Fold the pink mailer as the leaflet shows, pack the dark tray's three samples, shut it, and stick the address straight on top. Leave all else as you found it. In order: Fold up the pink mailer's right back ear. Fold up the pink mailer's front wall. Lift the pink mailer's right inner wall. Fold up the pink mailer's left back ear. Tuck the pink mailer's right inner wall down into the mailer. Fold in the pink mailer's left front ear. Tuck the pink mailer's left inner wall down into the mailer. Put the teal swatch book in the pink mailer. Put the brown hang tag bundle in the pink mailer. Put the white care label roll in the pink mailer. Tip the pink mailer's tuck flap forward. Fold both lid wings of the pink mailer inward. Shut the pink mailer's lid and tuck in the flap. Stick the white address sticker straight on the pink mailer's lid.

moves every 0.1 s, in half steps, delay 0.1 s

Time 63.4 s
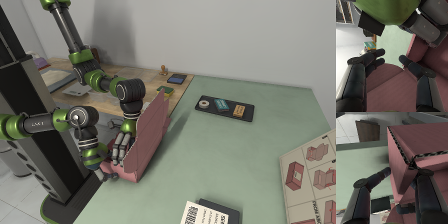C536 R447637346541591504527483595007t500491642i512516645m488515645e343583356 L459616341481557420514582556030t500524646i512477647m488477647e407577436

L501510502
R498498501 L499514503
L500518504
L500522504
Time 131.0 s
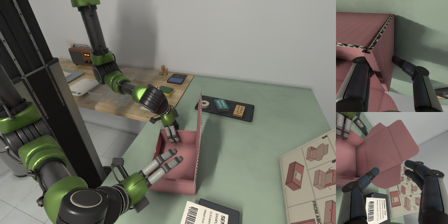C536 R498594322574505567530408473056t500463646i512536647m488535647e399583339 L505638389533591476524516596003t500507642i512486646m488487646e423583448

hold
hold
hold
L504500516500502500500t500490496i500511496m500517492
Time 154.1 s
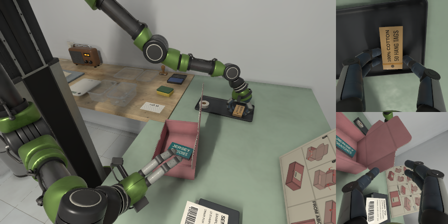C536 R498593322574505567530408473056t500463646i512536647m488535647e399583339 L586639436510598518580503440046t500531646i512469647m488468647e484557444

Lt500501500m500505500
Lm500505500
Lm500505500
Lm500505500
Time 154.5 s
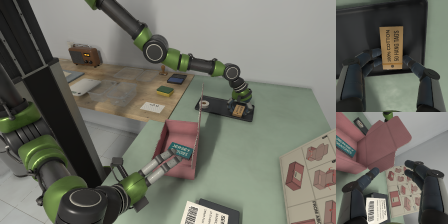C536 R498593322574505567530408473056t500463646i512536647m488535647e399583339 L586639436510598518580503440044t500532646i512469646m488472647e484557444

Lm500505500
Lt500497499i500502500m500502499
Lt500491498i500505499m500505498
Lt500486497i500509499m500509498
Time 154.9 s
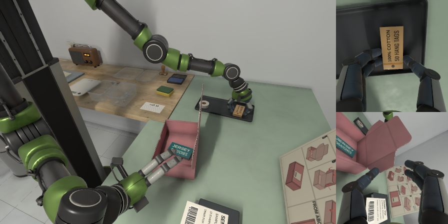C536 R498593322574505567530408473056t500463646i512536647m488535647e399583339 L586639436510598518580503440043t500532645i512470646m488473646e484557444

Lt500487497i500510498m500510498
Li500511498m500511498
Lt500488497m500512497
L497498499
L497488499
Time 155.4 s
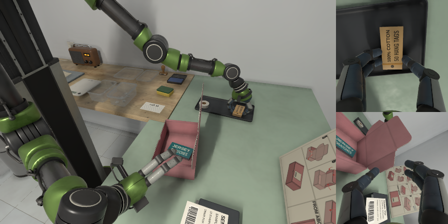C536 R498593322574505567530408473056t500463646i512536647m488535647e399583339 L586639436510598518580503440040t500530645i512471646m488473646e484557444

L498474501
L498446501
L498426501
L498436501
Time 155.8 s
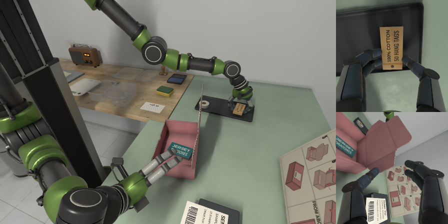C536 R498593322574505567530408473056t500463646i512536647m488535647e399583339 L586632436510598518580503440040t500530645i512471646m488474646e482559445

hold
L498484501
hold
hold
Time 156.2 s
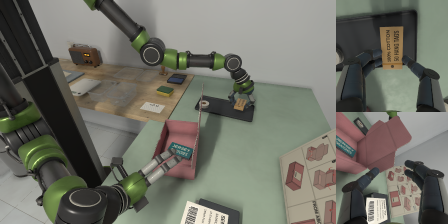C536 R498593322574505567530408473056t500463646i512536647m488535647e399583339 L586628436510598518580503440040t500530645i512471646m488474646e481560445

hold
hold
hold
L497496499
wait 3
L451490506500514500500
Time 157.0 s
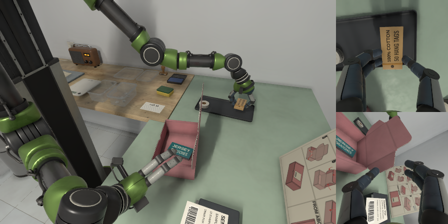C536 R498593322574505567530408473056t500463646i512536647m488535647e399583339 L586627435510598518580503440040t500530645i512471646m488474646e481560445

L404480512500526500500
L361474518500538500500
L343466520500544500500
L335466521500546500500
